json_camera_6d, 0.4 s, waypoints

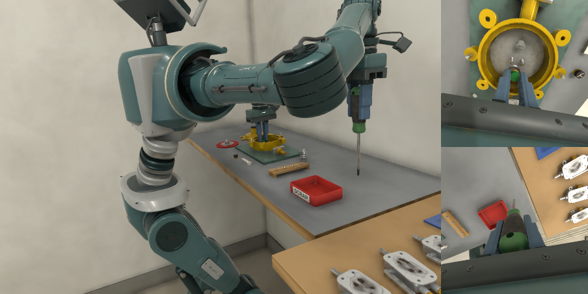R 302 -76 658, 10 96 27, 14 25 -96, 32. L 169 -36 1201, 12 95 28, -93 21 -31, 15. Base. Camera 380, -11 -95 -29
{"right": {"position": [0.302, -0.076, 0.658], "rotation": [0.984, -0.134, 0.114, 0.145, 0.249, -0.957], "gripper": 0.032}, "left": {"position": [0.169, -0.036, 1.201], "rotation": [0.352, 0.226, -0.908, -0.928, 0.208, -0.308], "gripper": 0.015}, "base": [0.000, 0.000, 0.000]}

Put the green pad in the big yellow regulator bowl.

{"right": {"position": [0.302, -0.076, 0.658], "rotation": [0.984, -0.135, 0.114, 0.145, 0.249, -0.957], "gripper": 0.000}, "left": {"position": [0.170, -0.029, 1.204], "rotation": [0.352, 0.226, -0.908, -0.928, 0.208, -0.308], "gripper": 0.012}, "base": [0.000, 0.000, 0.000]}
